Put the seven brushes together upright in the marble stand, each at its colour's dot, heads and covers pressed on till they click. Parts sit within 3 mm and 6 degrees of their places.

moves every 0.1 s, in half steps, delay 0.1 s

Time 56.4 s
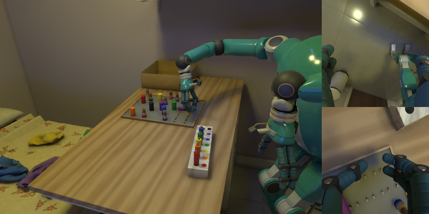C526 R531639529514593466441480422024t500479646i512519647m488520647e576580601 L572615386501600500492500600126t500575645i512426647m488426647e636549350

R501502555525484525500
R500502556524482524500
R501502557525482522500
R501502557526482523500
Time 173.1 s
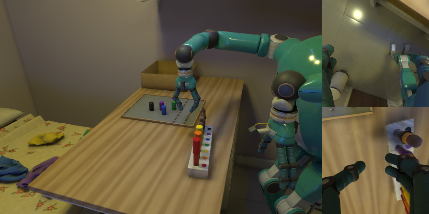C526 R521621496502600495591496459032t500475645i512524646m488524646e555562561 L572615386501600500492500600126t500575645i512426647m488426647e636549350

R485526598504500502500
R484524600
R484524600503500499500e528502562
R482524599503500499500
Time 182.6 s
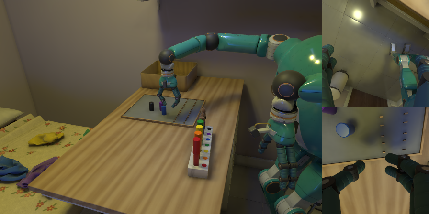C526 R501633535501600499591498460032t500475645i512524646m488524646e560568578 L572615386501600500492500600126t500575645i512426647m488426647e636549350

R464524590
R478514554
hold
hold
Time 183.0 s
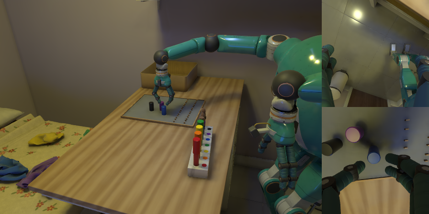C526 R496637547501600499591499460032t500475645i512524646m488524646e562571581 L572615386501600500492500600126t500575645i512426647m488426647e636549350

hold
R496518503
R495536506t500505499i500497500m500497500e495510493
R495548504t500502500i500498500m500499500
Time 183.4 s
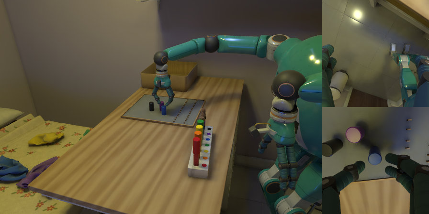C526 R495639547500600500591500460032t500475645i512524646m488524646e561571580 L572615386501600500492500600126t500575645i512426647m488426647e636549350

R498542499t500507498i500495499m500495499
R501528498t500499500i500500501m500500501
R500510500
Rt500497501
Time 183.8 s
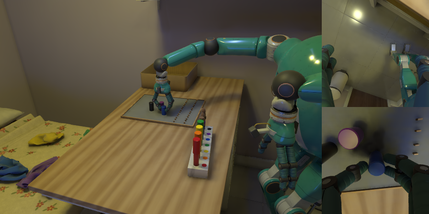C526 R495647547500600500591499460026t500479644i512521646m488521646e561575579 L572615386501600500492500600126t500575645i512426647m488426647e636549350

Ri500501500m500501500
Rt500503501i500495500m500495500
Rt500510501i500494500m500494500
R500502500t500507500i500494499
Rt500506500i500494500m500494500
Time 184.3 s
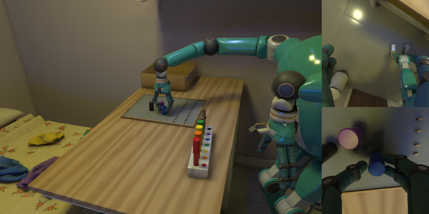C526 R495647547500600500591500460022t500480646i512519647m488519647e561575579 L572615386501600500492500600126t500575645i512426647m488426647e636549350

R500496500t500507497i500492498m500494498
R500466500t500520490i500483493m500484493
R503432495t500530483i500475488m500477489
R514420473t500527485i500477489m500480490
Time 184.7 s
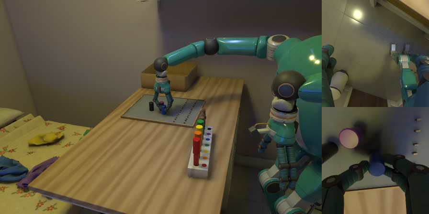C526 R495644547500600500592500460017t500483646i512517647m488516647e561574580 L572615386501600500492500600126t500575645i512426647m488426647e636549350

R527428449t500526486m500480491
R534440432501500498500i500477489
R539448421t500527485i500476489m500479490e495468484
R542456416499500497500e493470478
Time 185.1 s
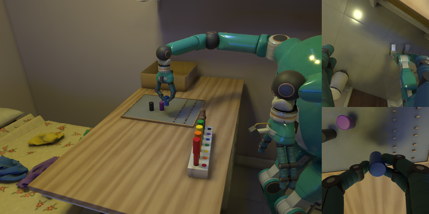C526 R501627536500600500591500460015t500484645i512517647m488515646e561564579 L572615386501600500492500600126t500575645i512426647m488426647e636549350

R544458417t500528484i500475488m500478490e490474472
R544462412499500497500
R545466411
R544470412499500497500
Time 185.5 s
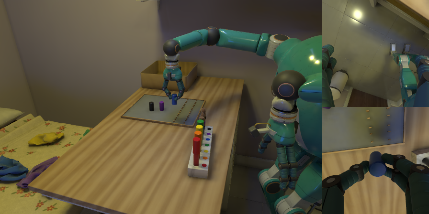C526 R510619519502600500591498459015t500484645i512517647m488515646e559560574 L572615386501600500492500600126t500575645i512426647m488426647e636549350

R544470412
R547476412499500497500e489482449
R548478410e490480445
R546484409
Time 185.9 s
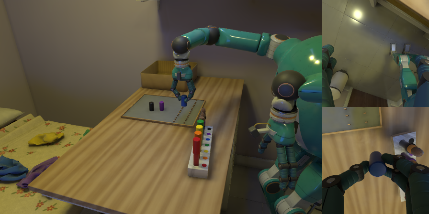C526 R521612498503600499591497459015t500484645i512517647m488515646e556556561 L572615386501600500492500600126t500575645i512426647m488426647e636549350

R547488407499500497500
R547492407
R545494415498500499500
R527496449t500528484i500474487
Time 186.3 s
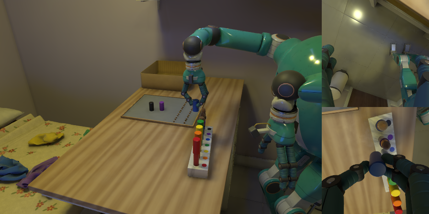C526 R530610480504600499591496459015t500484645i512517647m488515646e555556549 L572615386501600500492500600126t500575645i512426647m488426647e636549350

R509500482498500499500
hold
hold
hold
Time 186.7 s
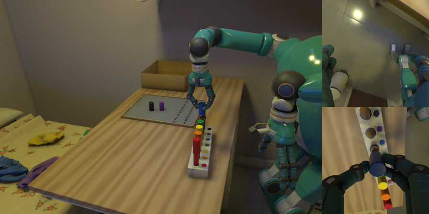C526 R534610473505600498591495459015t500484645i512517647m488515646e555556544 L572615386501600500492500600126t500575645i512426647m488426647e636549350

Rt500529484i500473487m500477489
R500506500e501494498
R499518497
R499532497502500501500
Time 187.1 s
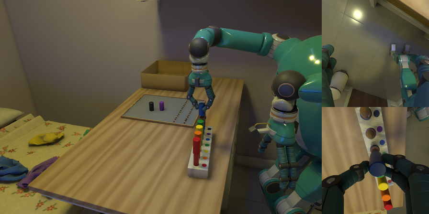C526 R534611473505600498591495459015t500484645i512517647m488515646e555555545 L572615386501600500492500600126t500575645i512426647m488426647e636549350

R500548500
R500550500
R500542500
R500534500
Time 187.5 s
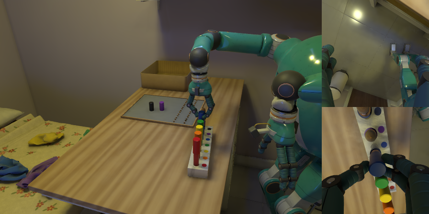C526 R534620473505600499591495459015t500484645i512517647m488515646e554560544 L572615386501600500492500600126t500575645i512426647m488426647e636549350

R500530500
R500528500
R499530502
R499532502t500529483i500474488m500477489
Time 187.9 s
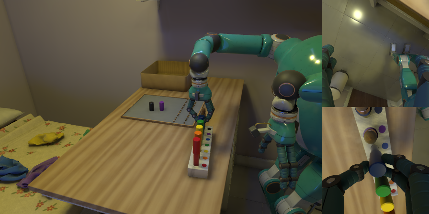C526 R534624472504600498591495459015t500485644i512517646m488515646e554563544 L572615386500600500492500600126t500575645i512426647m488426647e636549350

Rt500530482i500473488m500475489
R501530503t500532481i500471487m500474488
Rt500532481
Rm500474487
R500526504t500517492i500484495m500486495
R500518504t500499500i500499500m500499500
R501512503t500499500i500501500m500501500
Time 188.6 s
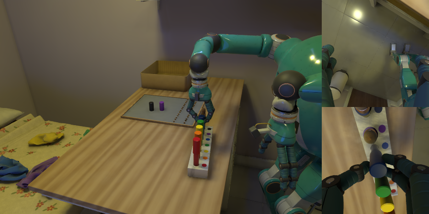C526 R534624472504600498591495459015t500485644i512518646m488516646e554563544 L572615386501600500492500600126t500575645i512426647m488426647e636549350

R499504502t500498500i500503500m500502500
R499498502t500498500i500503500m500503500
Rt500497500i500503500m500503500
Rm500503500
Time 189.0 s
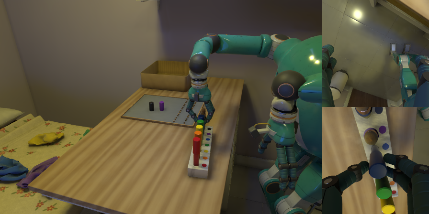C526 R534625473505600499591495459022t500481644i512522646m488519646e554563544 L572615386501600500492500600126t500575645i512426647m488426647e636549350

Rt500498500m500503500
Rt500497501
Rt500497501m500502500
R500478500t500496501i500501500m500502500e501482498
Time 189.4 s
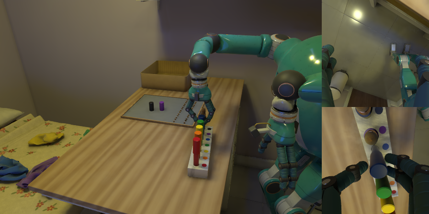C526 R534625473505600499591495459026t500479644i512523646m488522646e554563544 L572615386501600500492500600126t500575645i512426647m488426647e636549350

R500442500m500502501e504464500
R492436519500502500500e506464514
R478462550500506500500e505480541
R464496576500508500500e504498561
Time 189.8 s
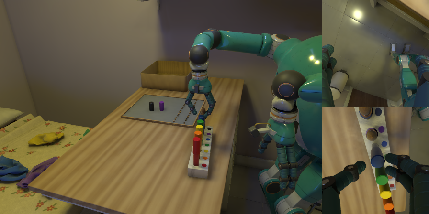C526 R533614476504600499591496458032t500475645i512524646m488524647e555557548 L572615386500600500492500600126t500575645i512426647m488426647e636549350

R458518589500510500500e505510568
R457526590502510501500e509510568
R460528590502510501500
R460528590502510501500
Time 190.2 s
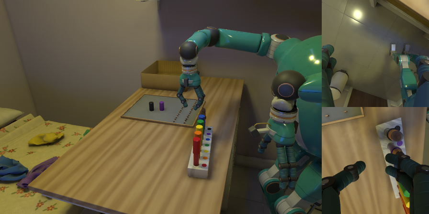C526 R525617492504600499588496453032t500475645i512524646m488524647e556558559 L572615386501600500492500600126t500575645i512426647m488426647e636549350

R460526590502510501500
R459526591501510503500
R459526591501510503500
R459526591502510501500e516510542
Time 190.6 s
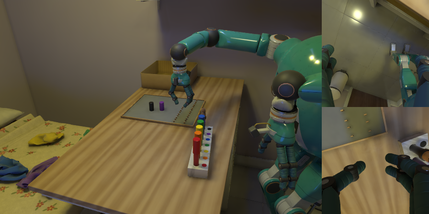C526 R516623512503600499584497446032t500475645i512524646m488524647e558562572 L572615386501600500492500600126t500575645i512426647m488426647e636549350

R458526589500510500500e515508535
R458528589500512500500e512510529
R460528590501512503500
R461528590501510503500
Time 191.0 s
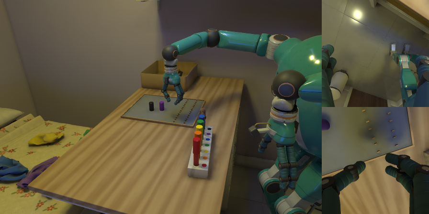C526 R505629534502600499579498438032t500475645i512524646m488524647e562565582 L572615386501600500492500600126t500575645i512426647m488426647e636549350

R460524590501510503500
R458526589502510501500
R458526589502510501500
R468520569501508503500
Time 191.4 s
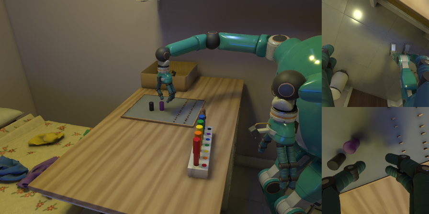C526 R497634551501600500575499433032t500475645i512524646m488524647e563568584 L572615386501600500492500600126t500575645i512426647m488426647e636549350

R485510533
hold
R501500498
hold
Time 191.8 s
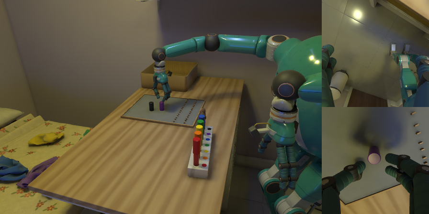C526 R493637560500600500572500431032t500475645i512524646m488524647e563571584 L572615386501600500492500600126t500575645i512426647m488426647e636549350

R499510502t500501500i500499500m500498499
R495526504t500507498i500494498m500493498
R495540504t500502500i500498500m500497500e494514490
R497546501t500508498i500494499m500493499
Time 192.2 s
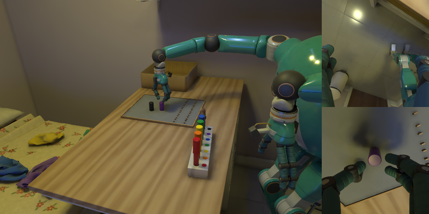C526 R493639561500600500572500431028t500477645i512522646m488522646e563572584 L572615386501600500492500600126t500575645i512426647m488426647e636549350

R500538500t500497501i500502501m500502501
hold
R499502502t500495502m500504501
Rt500498501
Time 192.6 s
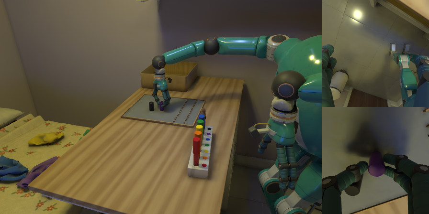C526 R492647561500600500572500431025t500478645i512521646m488520646e562575582 L572615386501600500492500600126t500575645i512426647m488426647e636549350

R500500500
Rt500508500i500492500m500495500
R500502500t500510500i500490500
Rt500505500i500495500m500495500
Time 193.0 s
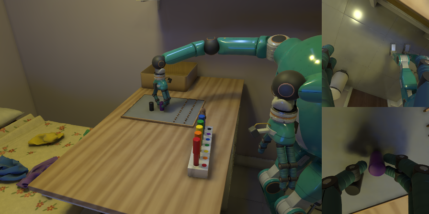C526 R492647561500600500572500431023t500480646i512519647m488520647e562575582 L572615386501600500492500600126t500575645i512426647m488426647e636549350

R500502500t500500499i500501500m500495500
R501482498t500508497i500494498m500495498
R501446498t500522490i500483493m500486494
R509420482500498500500t500528487i500478491m500481492
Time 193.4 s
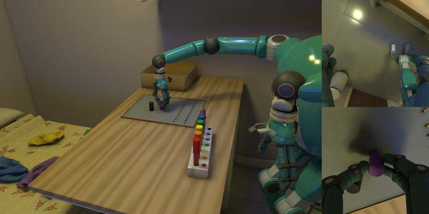C526 R492644561500600500572500431018t500482645i512518647m488517647e563574583 L572615386501600500492500600126t500575645i512426647m488426647e636549350

R523422456500494500500i500478491m500481492
R537434434499490497500t500525488e506458505
R544444421499488497500t500524488m500482492
R546452416499488497500i500479491
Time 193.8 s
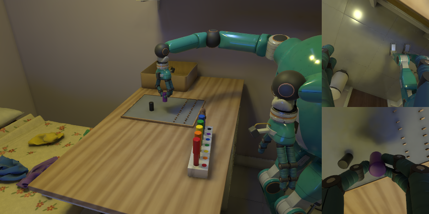C526 R500627548500600500576500436016t500484645i512517647m488516646e564564585 L572615386501600500492500600126t500575645i512426647m488426647e636549350

R549456411499488497500t500523489
R549462411499488497500
R550464409499488497500e491476475
R550468409499490497500
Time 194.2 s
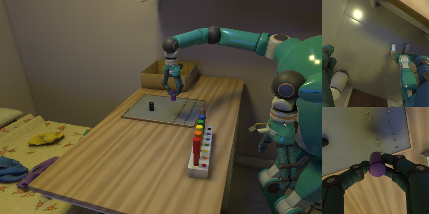C526 R509619531502600500581499442016t500484645i512517647m488516646e563561582 L572615386501600500492500600126t500575645i512426647m488426647e636549350

R551470407498490499500
R550474409496488498500
R551476407497488496500
R552482405499488497500e483486446
